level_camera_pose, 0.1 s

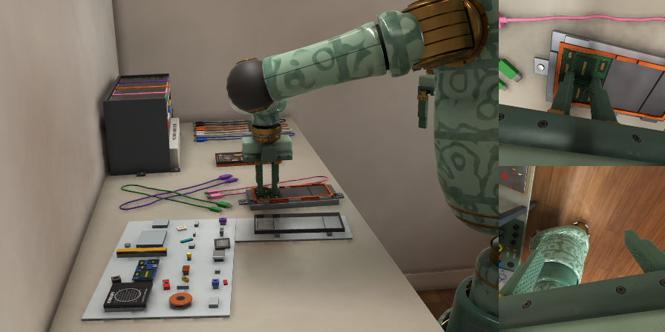R 475 395 1564, 1 100 -1, 76 0 65, 110. L 26 492 1345, 0 100 0, 100 0 10, 22. Base. Camera 1285, -1 31 95, 100 3 0
R619599641501600499576500565110 L507623586500600500600500510022 B500500500

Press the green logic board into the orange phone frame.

R618599641501600499576500565110 L506626586500600500600500510022
